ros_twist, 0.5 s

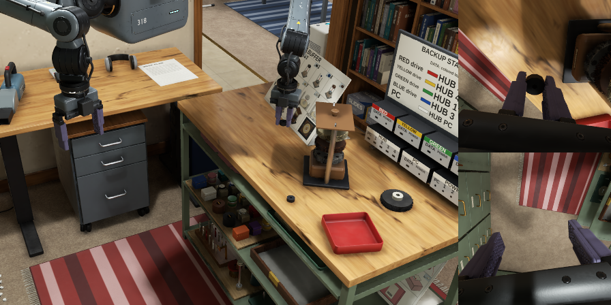R 300 -463 394, 0 0 -100, 0 100 0, 94. L 416 259 193, 0 0 -100, 93 37 0, 26. Base. Camera 1325 -1101 1099, -54 64 -54, 75 66 3

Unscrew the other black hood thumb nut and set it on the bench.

right_twist: {linear: {x: 0.000, y: 0.000, z: 0.000}, angular: {x: 0.00, y: 0.00, z: 0.00}}
right_gripper: {position: 0.094}
left_twist: {linear: {x: -0.042, y: -0.058, z: -0.207}, angular: {x: 0.00, y: 0.01, z: -1.99}}
left_gripper: {position: 0.000}
cmd_vel: {linear: {x: 0.000, y: 0.000}, angular: {z: 0.000}}
